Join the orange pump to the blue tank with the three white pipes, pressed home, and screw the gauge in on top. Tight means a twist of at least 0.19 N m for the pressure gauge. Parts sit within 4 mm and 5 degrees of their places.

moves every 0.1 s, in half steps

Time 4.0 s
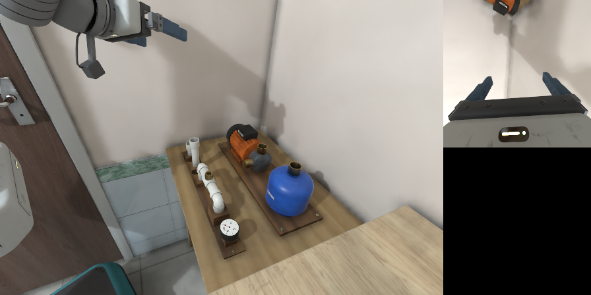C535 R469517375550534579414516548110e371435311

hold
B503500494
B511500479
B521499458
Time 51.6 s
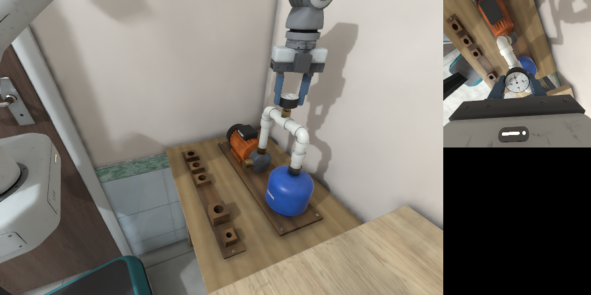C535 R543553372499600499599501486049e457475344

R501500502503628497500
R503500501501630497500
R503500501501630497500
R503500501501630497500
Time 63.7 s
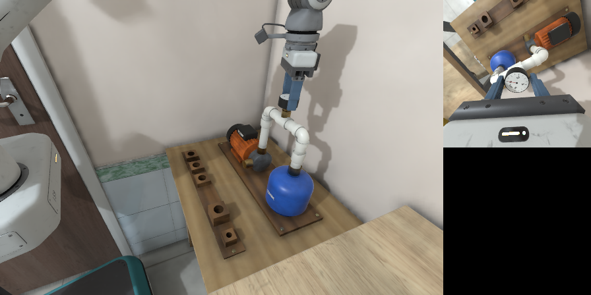C535 R543554372500600500497500600057e457475344

R499498498500466500500
hold
hold
R500500500
R500500500500502500488
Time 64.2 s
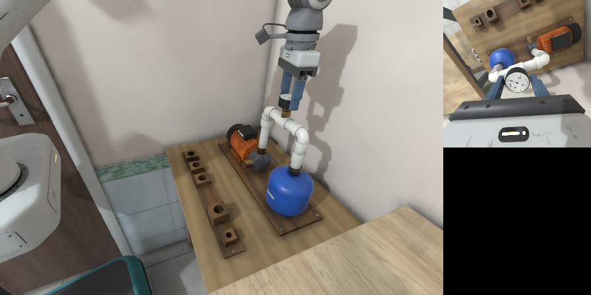C535 R544554372500600500490500600056e457475343

R500500500500504500500
R500500500500506500500
R500500500500506500500
R500500500500530500500
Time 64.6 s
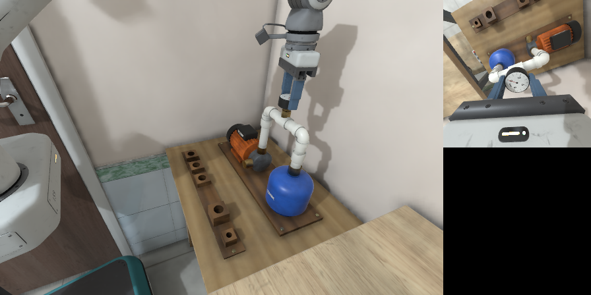C535 R544554372500600500493500600049e457475344

R500500500502576499495
R500500500502614499500
R500500500502628499500
R500500500502628499500
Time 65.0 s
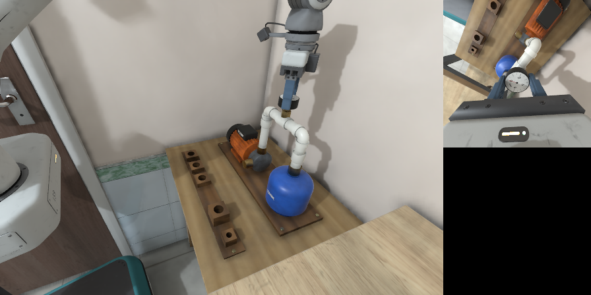C535 R544554372500600499556501583049e457475344

R501500502501628497500
R501500502501630497500
R501500502503630497500
R501500502503630497500
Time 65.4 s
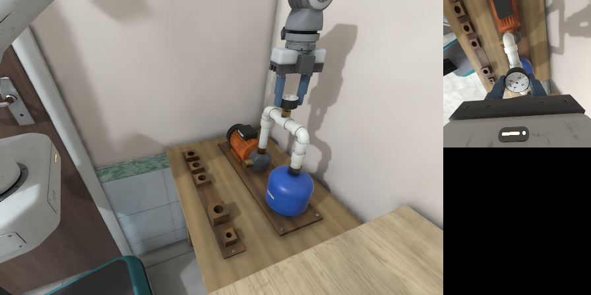C535 R543554372499600499600501509049e457475344

R501500502503630497500
R503500501501630497500
R503500501501628497500
R503500501501628497500
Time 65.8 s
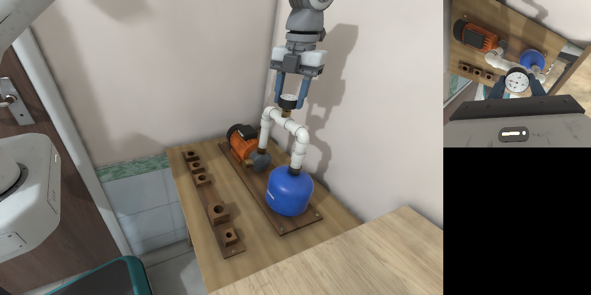C535 R543554372499600500569501428049e457476344

R501500502500630496500
R503500501500630496500
R502500499501630497500
R502500499501628497500
